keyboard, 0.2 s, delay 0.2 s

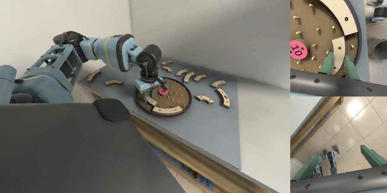R 375 226 -202, 0 100 0, 47 0 -88, 110. L 17 360 324, 0 100 0, -85 0 -52, 28. Base. Head 52 47. Camera 406, 0 73 68, 100 0 0

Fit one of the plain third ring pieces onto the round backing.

L> r7 x2
